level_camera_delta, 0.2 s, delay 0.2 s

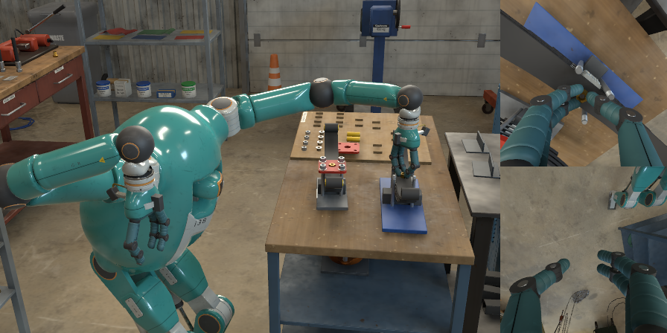R -233 653 1045, 0 100 0, 42 0 91, 40, tips 0 -29 145, 12 28 146, -12 28 146. L 435 771 1626, 0 100 1, 45 0 -89, 5, tips 0 12 145, 12 -9 147, -12 -11 146. Base. Camera 886, -1 41 91, 100 4 0

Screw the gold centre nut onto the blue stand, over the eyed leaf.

R500500500500500500501t500500500i500500500m500500500 L497499500500599501495t500483491i500514493m500514494 B500500500
